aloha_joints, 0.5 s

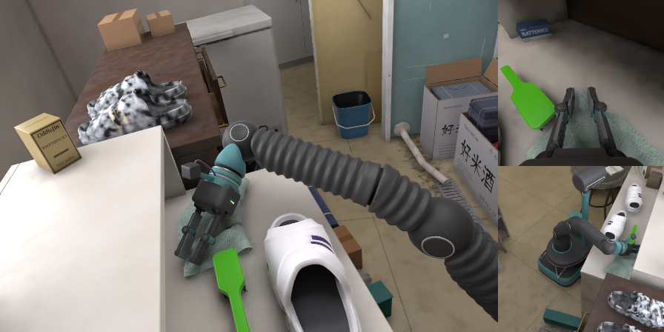R joints -67 34 40 61 91 107, 128 678 877, -76 46 -47, 51 86 2, 22. Torso joints 56. Camera -305 461 1335, 82 15 -55, 5 -98 -19
[-1.167, 0.588, 0.697, 1.065, 1.586, 1.867, 0.23, 0.056]

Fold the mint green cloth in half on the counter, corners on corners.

[-1.171, 0.560, 0.799, 1.065, 1.549, 1.803, 0.23, 0.056]
